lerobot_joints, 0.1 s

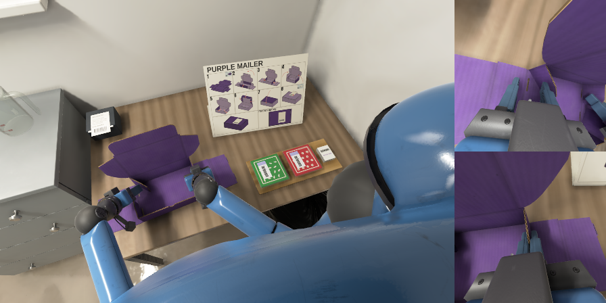R joints -31 -12 106 -25 -57 38, 476 -67 816, 70 0 -72, 1 -100 0, 6. L joints 6 -10 107 25 -67 -5, 490 174 820, 54 -33 -78, -4 -93 37, 46. Torso joints 689. Base. Camera 89 -28 1599, 46 -21 -86, -42 -91 0
{"right_j1.pos": -31.4, "right_j2.pos": -11.6, "right_j3.pos": 105.5, "right_j4.pos": -25.5, "right_j5.pos": -56.8, "right_j6.pos": 37.8, "right_grip.pos": 7, "left_j1.pos": 6.1, "left_j2.pos": -10.0, "left_j3.pos": 107.4, "left_j4.pos": 24.6, "left_j5.pos": -66.8, "left_j6.pos": -5.4, "left_grip.pos": 48, "t1.pos": 689.4, "forward.pos": 0.0, "left.pos": 0.0, "turn_left.pos": 0.0}

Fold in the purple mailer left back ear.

{"right_j1.pos": -31.3, "right_j2.pos": -11.4, "right_j3.pos": 104.6, "right_j4.pos": -25.8, "right_j5.pos": -56.4, "right_j6.pos": 38.6, "right_grip.pos": 0, "left_j1.pos": 1.3, "left_j2.pos": -7.1, "left_j3.pos": 104.7, "left_j4.pos": 21.0, "left_j5.pos": -65.3, "left_j6.pos": -0.7, "left_grip.pos": 49, "t1.pos": 689.1, "forward.pos": 0.0, "left.pos": 0.0, "turn_left.pos": 0.0}
